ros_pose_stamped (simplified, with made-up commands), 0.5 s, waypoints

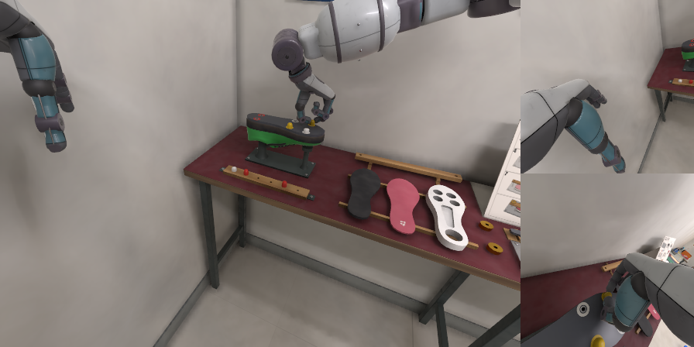R 655 -352 163, 0 0 -100, -31 -95 0, 3, tips 23 42 133, 27 73 136, 9 56 78. L 538 270 336, 0 0 -100, -100 0 0, 119, tips 21 13 152, 30 -130 154, 6 -130 154. Base. Camera 86 195 497, 69 -43 -58, -50 -86 4
right_pose: {position: {x: 0.6553, y: -0.3521, z: 0.1629}, orientation: {x: -0.987, y: 0.158, z: 0.001, w: 0.001}}
right_gripper: {position: 0.0026}
right_thumb: {thumb_x: 0.0231, thumb_y: 0.0419, thumb_z: 0.1332}
right_index: {index_x: 0.0268, index_y: 0.0735, index_z: 0.1358}
right_middle: {middle_x: 0.0089, middle_y: 0.0563, middle_z: 0.0781}
left_pose: {position: {x: 0.5379, y: 0.2702, z: 0.3364}, orientation: {x: 0.707, y: -0.707, z: 0.001, w: 0.000}}
left_gripper: {position: 0.1190}
left_thumb: {thumb_x: 0.0214, thumb_y: 0.0135, thumb_z: 0.1519}
left_index: {index_x: 0.0299, index_y: -0.1296, index_z: 0.1536}
left_middle: {middle_x: 0.0058, middle_y: -0.1301, middle_z: 0.1545}
base: {forward: 0.0000, left: 0.0000, turn_left: 0.000}

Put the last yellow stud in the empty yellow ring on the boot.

right_pose: {position: {x: 0.6572, y: -0.3563, z: 0.1606}, orientation: {x: -0.907, y: -0.421, z: 0.003, w: 0.002}}
right_gripper: {position: 0.0111}
right_thumb: {thumb_x: 0.0232, thumb_y: 0.0356, thumb_z: 0.1333}
right_index: {index_x: 0.0258, index_y: 0.0780, index_z: 0.1358}
left_pose: {position: {x: 0.5371, y: 0.2695, z: 0.3358}, orientation: {x: 0.707, y: -0.707, z: 0.000, w: 0.000}}
base: {forward: 0.0001, left: 0.0001, turn_left: 0.000}
